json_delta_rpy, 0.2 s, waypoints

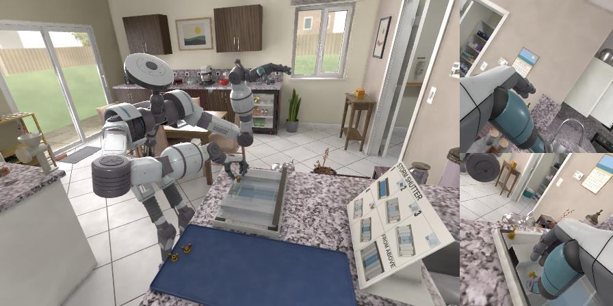R 561 92 81, 10 20 -97, 44 87 22, 33, tips 21 31 153, 33 84 154, 9 84 154. L 654 373 563, 90 -35 -24, -42 -85 -33, 119, tips 21 14 152, 30 -130 154, 6 -130 154. Base. Camera 1141 -798 731, -52 74 -44, 83 56 -5

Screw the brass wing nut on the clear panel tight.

{"right": {"position": {"x": 2.1, "y": 22.6, "z": 0.3}, "rotation": {"roll": 0.0, "pitch": 0.0, "yaw": -0.7}, "grip": 0.35, "thumb": {"thumb_x": 0.1, "thumb_y": -4.7, "thumb_z": -0.1}, "index": {"index_x": 0.1, "index_y": 4.6, "index_z": 0.1}, "middle": {"middle_x": -0.1, "middle_y": 4.9, "middle_z": 0.2}}, "left": {"position": {"x": 0.0, "y": 0.5, "z": -0.1}}, "base": {"forward": 0.0, "left": 0.1, "turn_left": 0.0}}
